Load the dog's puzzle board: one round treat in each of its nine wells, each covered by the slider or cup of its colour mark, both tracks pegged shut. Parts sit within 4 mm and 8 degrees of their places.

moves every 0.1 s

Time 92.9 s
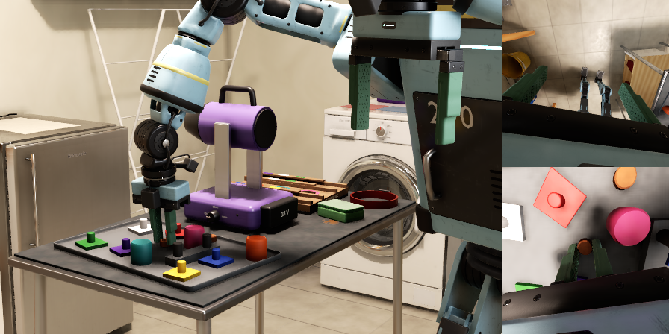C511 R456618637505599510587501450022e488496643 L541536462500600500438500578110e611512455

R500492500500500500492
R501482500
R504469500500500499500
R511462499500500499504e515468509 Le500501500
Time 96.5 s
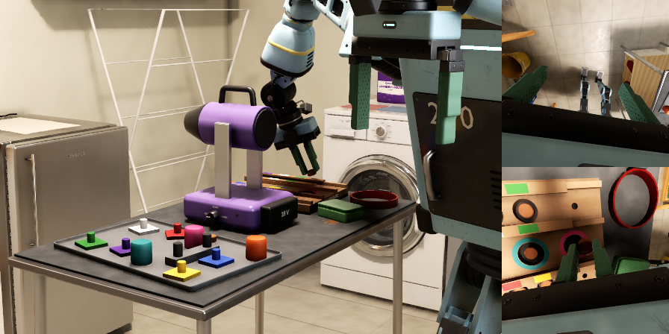C511 R536602740537593505586468460022e535486700 L541535462500600500438500578110e611512455

R468503543503505508500e505523513
R467503544503505510500e506526513
R467503544504505512500e506526511
R467503543504504514500
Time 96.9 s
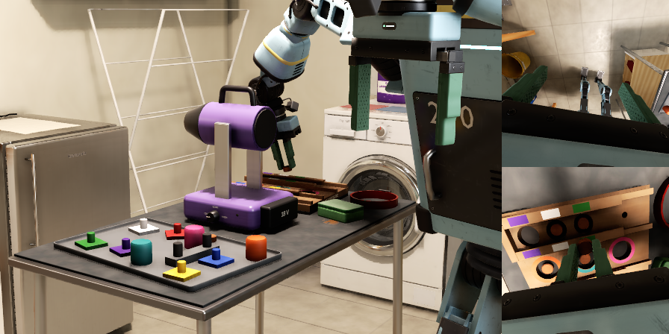C511 R521604759523597506586483452022e537497706 L541536462500600500438500578110e611512455

R466503541504503515500
R468504538505502513500
R474503529504501509500
R482502518503500506500
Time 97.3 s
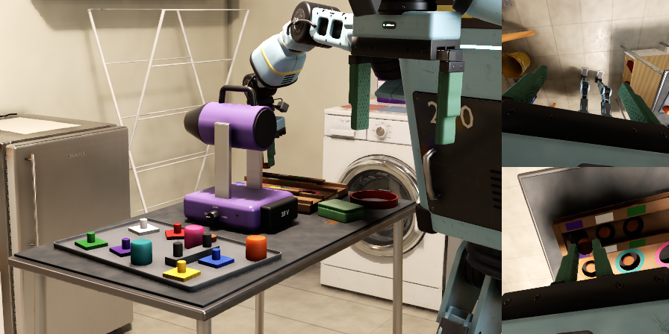C511 R509605772506599510586499450022e537510708 L541536462500600500438500578110e611512455

R491501508
hold
hold
hold
R501510500
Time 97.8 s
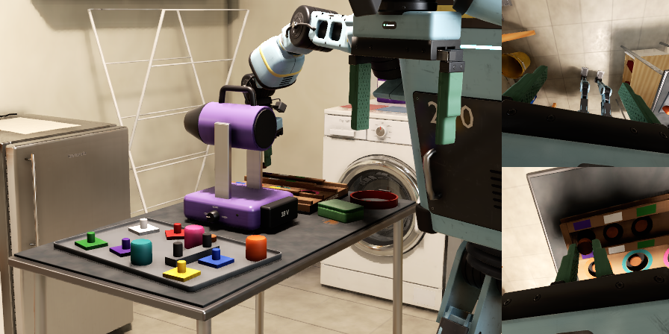C511 R507605774505599511586501450022e536513708 L541536462500600500438500578110e611512455

R501518500e507518504
R500520500e516524507
R501517501e517525507
R501512500e511517504
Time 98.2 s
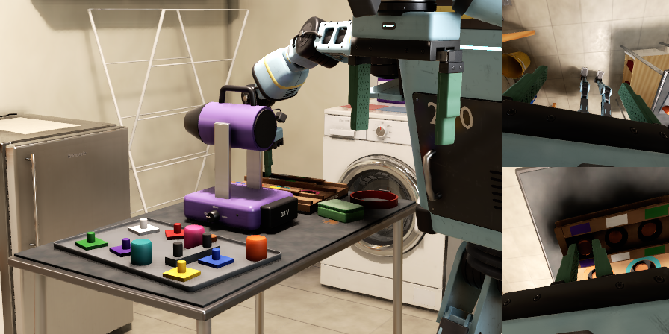C511 R508613774505599510586501450022e541522710 L541536462500600500438500578110e611512455

R500508499e505510502
R500504500e502506501
R500502500500500500510
R500500500500500500506
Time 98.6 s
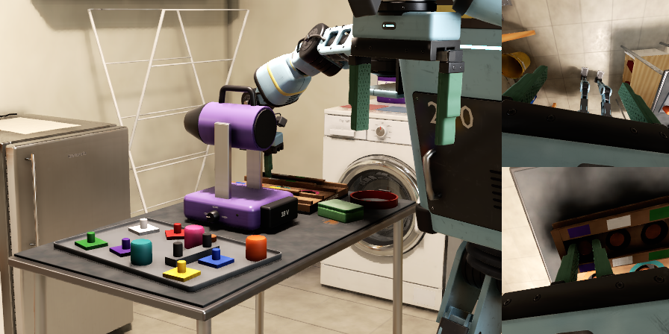C511 R508615773505599511586501449024e543525711 L541536462500600500438500578110e611512455

hold
hold
R499499500
R500492500
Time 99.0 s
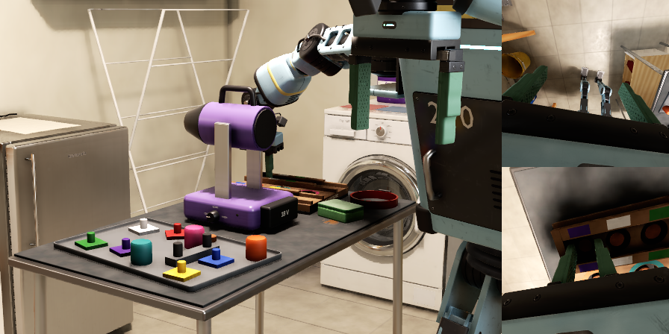C511 R508615773505599511586501449028e543525711 L541535462500600500438500578110e611512455

R501484498e510486504
R508479490499501500500e523475506
R514478481500501501500
R519484472500501502500
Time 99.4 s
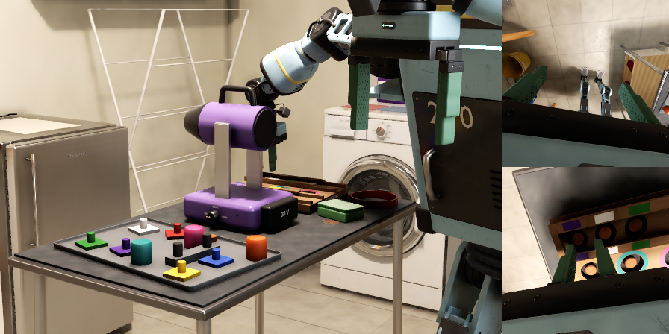C511 R511607769505599511586501449028e551513713 L541536462500600500438500578110e611512455

R523495464500501502500
R519501470
R509501485499500501500e498482496
Re485489495
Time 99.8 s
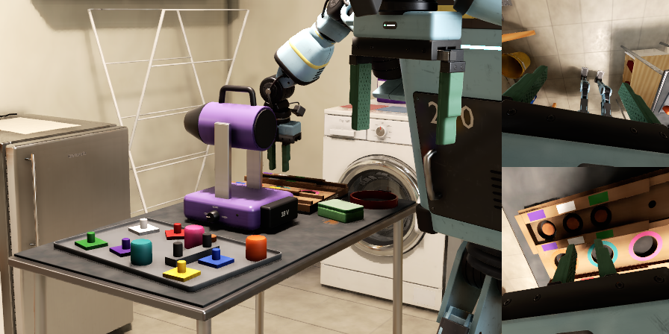C511 R518605758503599511586504448028e557500711 L542535462500600500438500578110e611512455

Re481492495
R500501500e482493495
Re483493495
R501500500e483494495
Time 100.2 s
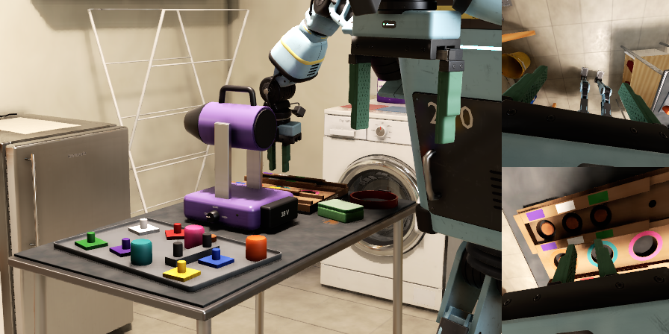C511 R518605758503599511586503448028e549496709 L541535462500600500438500578110e611512455

Re483495495
Re484497495
Re485497494
R501500500e485498494
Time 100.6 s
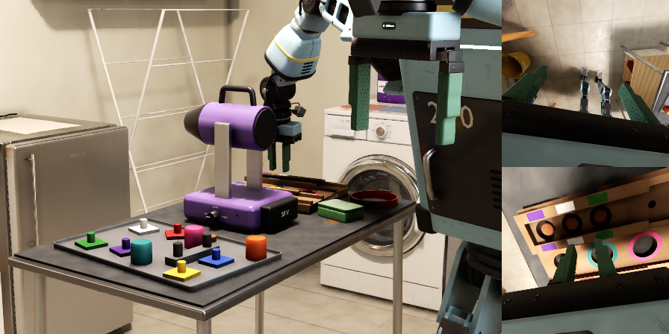C511 R518605758503599511586503448028e542495707 L541536462500600500438500578110e611512455

Re485499495
Re485499495
Re486500495
Re486501494
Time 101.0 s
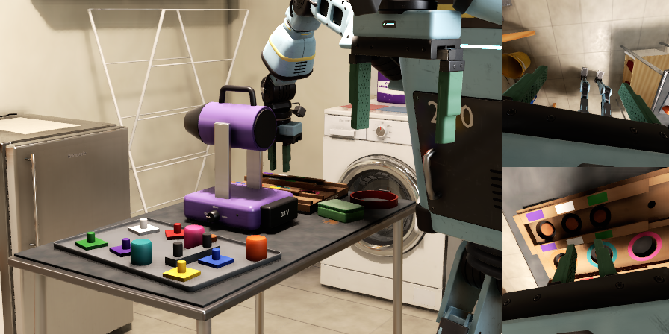C511 R518605758502599511586503448028e536494704 L541535462500600500438500578110e611512455

Re486502494
Re487501495
R501500500e487502495
Re486503494
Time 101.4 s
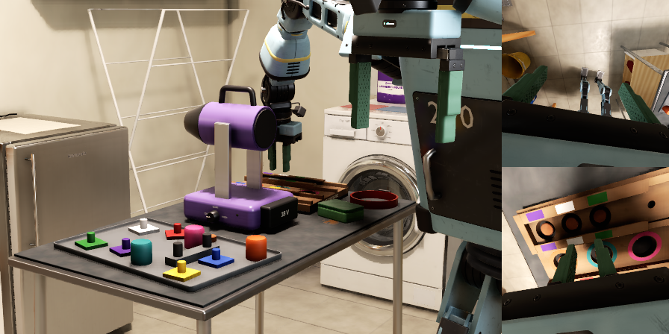C511 R518605758502599511586503449028e530495702 L541535462500600500438500578110e611512455

Re486504494
R500500500500501500500e487503494
Re487504494
Re487505494
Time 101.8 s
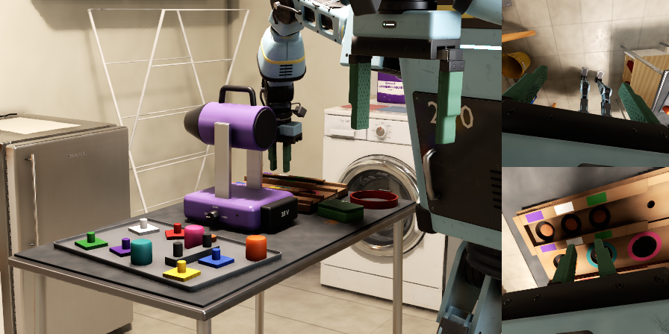C511 R518605758503599511585503448028e524496699 L541535462500600500438500578110e611512455

Re488505494
Re489505494
R506500491500500500508e492498494
R516502472499501501500
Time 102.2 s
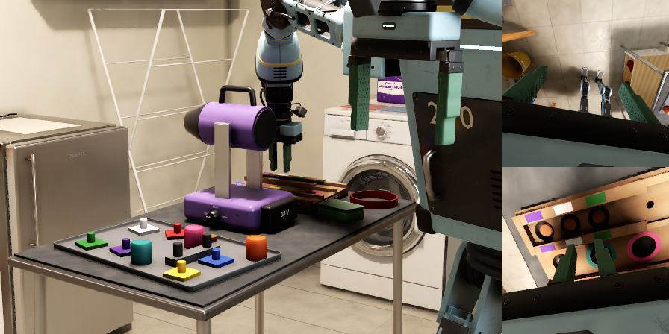C511 R519606757503599511585503448032e520497696 L541536462500600500438500578110e611512455

R524501458499501502500
R526501451498501502500
R525500451498502501500
R524499451497502500500
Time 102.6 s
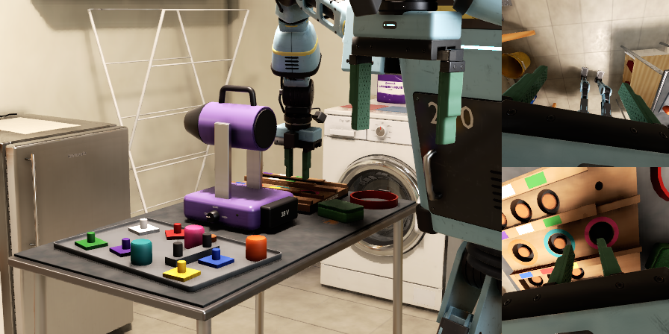C511 R530606737500600509584504446036e526485695 L541535462500600500438500578110e611512455

R523497451497501499500
R521496450497501498500
R519495449497501497500
R517495447496501496500
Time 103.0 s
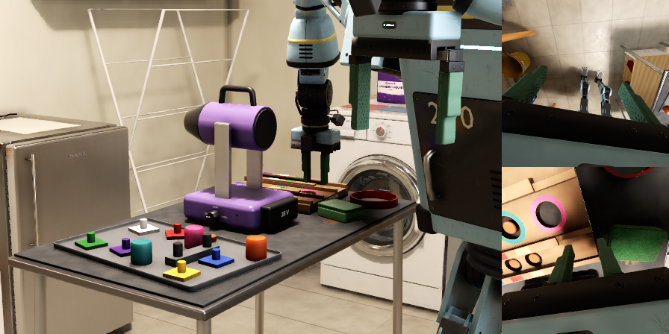C511 R540605716503600505583500444036e535475694 L541535462500600500438500578110e611512455

R513496446496500495500
R509499446496499494500
R503502446497499493500
R496505446497499493500
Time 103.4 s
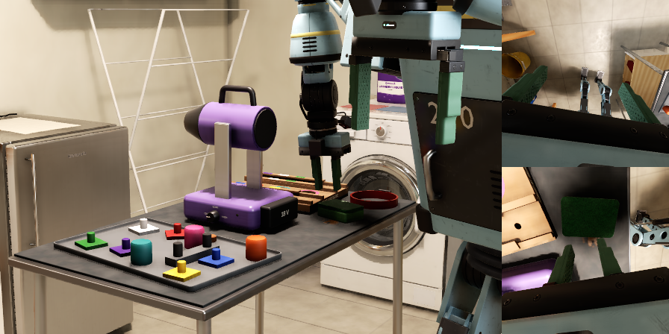C511 R544604692511599500583490445036e534473691 L541535462500600500438500578110e611512455

R489507448497498493500
R483508450497499493500
R478507451498500494500e463513482
R473504453498500496500e471510482
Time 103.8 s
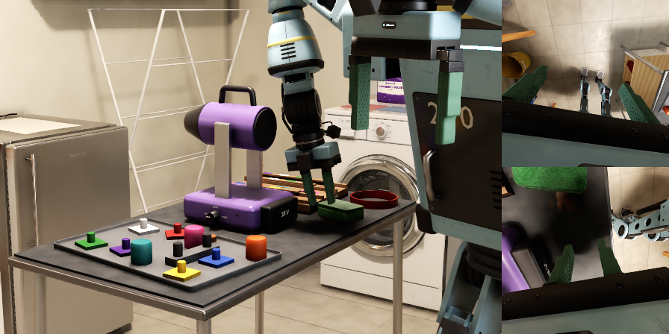C511 R537607670522598497582480447036e519478685 L541536462500600500438500578110e611512455

R469501455498501499500e478506484
R466498456499503502500e486504489
R463494459500504504500e497505501
R459492462501506507500e502508508
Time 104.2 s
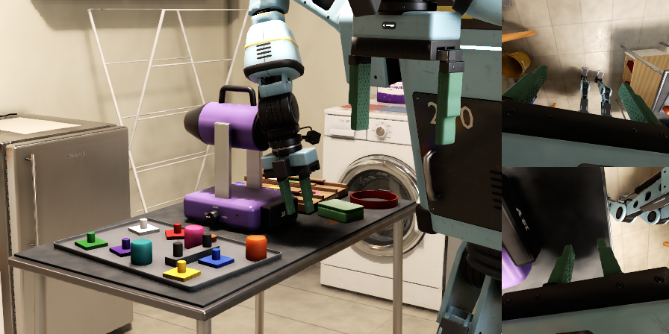C511 R524606651521598496581480444036e512480680 L541536462500600500438500578110e611512455

R455492467501508509500
R452494474502509510500
R448496482502510511500
R445500493503511510500
